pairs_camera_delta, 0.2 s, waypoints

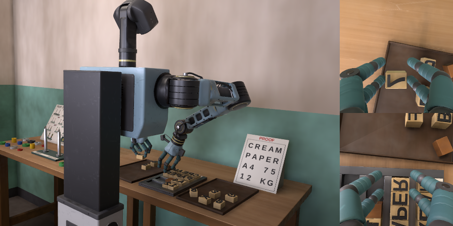R -16 251 1426, -36 86 36, 56 -10 82, 47, tips 19 -32 131, 19 31 131, -19 31 131, -19 -31 131. L -148 214 1638, 17 87 47, 87 9 -48, 36, tips 19 26 131, 19 -26 131, -19 -27 131, -19 27 131. Base. Camera 484, 4 -99 -12

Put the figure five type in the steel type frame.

R: position x=+20 y=+1 z=-40 rotation rx=-0.2 ry=-6.7 rz=-0.6 grip=+1 thumb thumb_x=+0 thumb_y=+0 thumb_z=+0 index index_x=+0 index_y=+0 index_z=+0 middle middle_x=+0 middle_y=+0 middle_z=+0 ring ring_x=+0 ring_y=+0 ring_z=+0 | L: position x=+19 y=-4 z=-32 rotation rx=+0.0 ry=+11.1 rz=+1.9 grip=+1 thumb thumb_x=+0 thumb_y=+0 thumb_z=+0 index index_x=+0 index_y=+0 index_z=+0 middle middle_x=+0 middle_y=+2 middle_z=-1 ring ring_x=+0 ring_y=-2 ring_z=+0 | base forward=+0 left=+0 turn_left=+0.0
